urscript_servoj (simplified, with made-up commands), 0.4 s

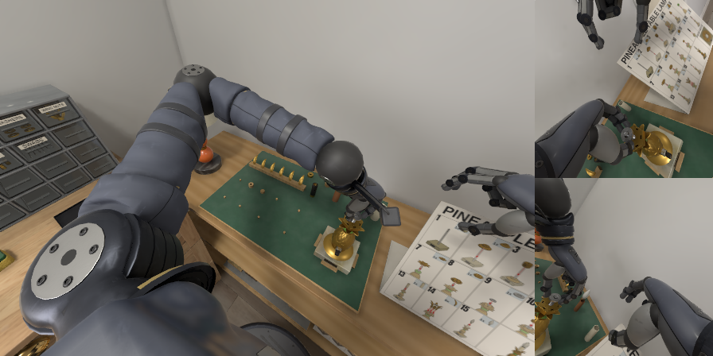R joints 64 57 -51 129 63 -49 27, 504 -96 326, 36 36 -86, 62 61 50, 59, tips 15 10 125, 24 83 125, 7 84 125, -10 40 66, -22 39 59. L joints 105 38 -103 127 60 -64 71, 458 46 217, 2 0 -100, -89 47 -2, 21, tips 15 -29 124, 24 -65 125, 6 -65 125, -10 -43 56, -22 -42 51. Torso joints 658. Base. Camera 113 51 611, 55 44 -71, 63 -78 0
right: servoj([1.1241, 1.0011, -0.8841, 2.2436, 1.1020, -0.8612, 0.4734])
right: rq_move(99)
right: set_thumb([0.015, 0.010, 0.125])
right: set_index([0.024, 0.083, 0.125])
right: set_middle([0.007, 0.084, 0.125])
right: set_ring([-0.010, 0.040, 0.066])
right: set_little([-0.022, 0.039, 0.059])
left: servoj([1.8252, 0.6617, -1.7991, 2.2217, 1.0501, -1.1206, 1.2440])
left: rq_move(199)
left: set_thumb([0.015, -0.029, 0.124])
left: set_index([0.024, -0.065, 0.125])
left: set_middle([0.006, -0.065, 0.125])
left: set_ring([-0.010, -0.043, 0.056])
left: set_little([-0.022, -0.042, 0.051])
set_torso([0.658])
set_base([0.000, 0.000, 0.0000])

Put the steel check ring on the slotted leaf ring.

right: rq_move(100)
right: set_thumb([0.016, 0.010, 0.125])
right: set_middle([0.007, 0.083, 0.126])
right: set_little([-0.021, 0.039, 0.059])
left: servoj([1.8136, 0.6604, -1.8042, 2.2210, 1.0336, -1.1182, 1.2498])
left: rq_move(238)
left: set_thumb([0.015, -0.035, 0.122])
left: set_index([0.023, -0.062, 0.124])
left: set_middle([0.006, -0.061, 0.124])
left: set_little([-0.021, -0.041, 0.051])
